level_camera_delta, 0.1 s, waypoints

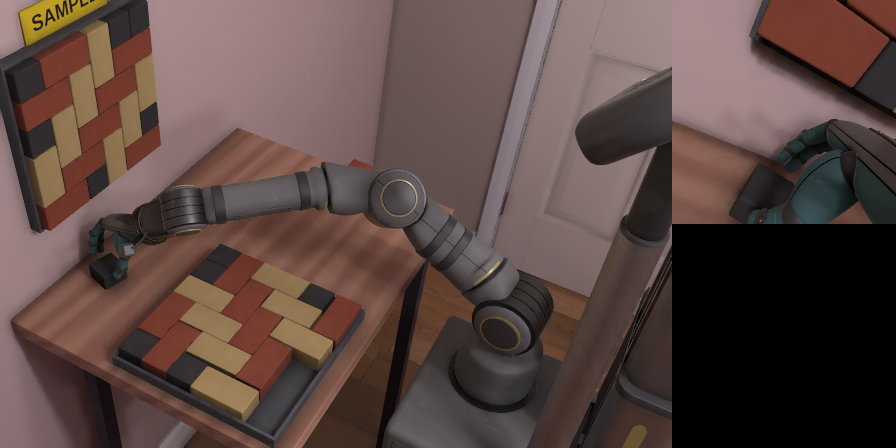R -310 899 912, -32 94 -10, -68 -16 71, 49, tips 13 9 105, 18 71 105, 4 71 105. Base. Camera 940, 5 66 75, 100 -7 0

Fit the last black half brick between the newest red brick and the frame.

R500513500500500500499t500500500i500501500m500500500 B500500500
